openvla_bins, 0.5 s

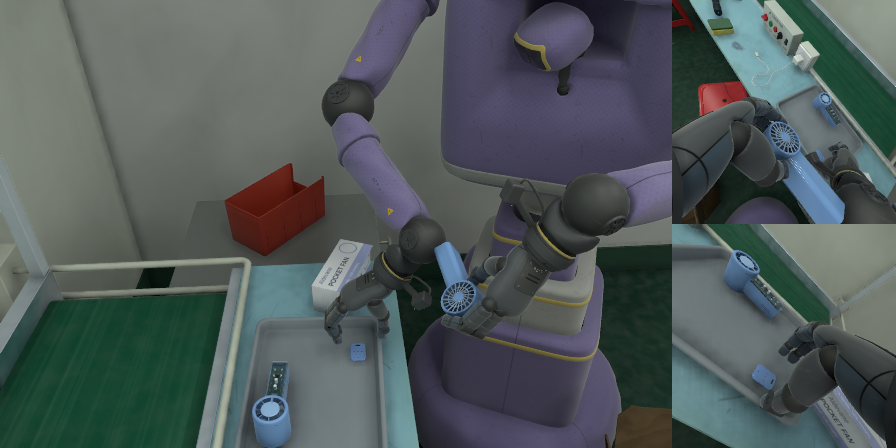R 39 180 975, 4 81 58, -100 3 3, 56, tips 17 4 106, 26 76 107, 7 76 107. L 169 89 778, -48 17 86, 27 -90 33, 46, tips 4 -23 102, 26 -85 106, 7 -85 106. Camera 761, -4 -82 -58

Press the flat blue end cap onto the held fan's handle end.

128 128 128 128 128 128 173 128 128 128 128 128 128 128 128 128 136 135 116 128 128 128 96 128 128 128 128 128 128 128 128 128
